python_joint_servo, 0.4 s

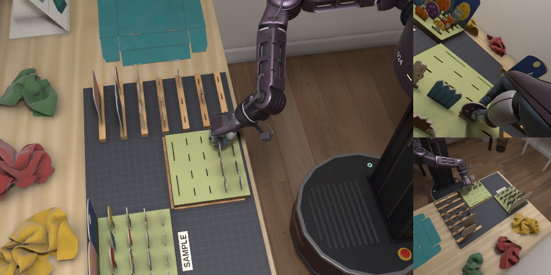R joints 85 14 -111 89 37 -68 102, 574 18 65, 12 0 -99, 99 -10 12, 0, tips 13 35 105, 14 46 106, 6 37 58, -9 34 51, -18 34 46. Torso joints 660. Base. Camera 727 744 1206, -9 -55 -83, -99 16 0
arm.servo_j([1.480, 0.251, -1.940, 1.560, 0.650, -1.195, 1.773])
arm.gripper.move(0.000)
arm.move_thumb(0.013, 0.035, 0.105)
arm.move_index(0.014, 0.046, 0.106)
arm.move_middle(0.006, 0.037, 0.058)
arm.move_ring(-0.009, 0.034, 0.051)
arm.move_little(-0.018, 0.034, 0.046)
torso.move(0.660)
base.move(0.000, 0.000, 0.000)

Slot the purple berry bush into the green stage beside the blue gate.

arm.servo_j([1.462, 0.248, -1.944, 1.547, 0.634, -1.186, 1.777])
arm.move_thumb(0.013, 0.033, 0.105)
arm.move_index(0.014, 0.047, 0.106)
arm.move_ring(-0.009, 0.035, 0.051)
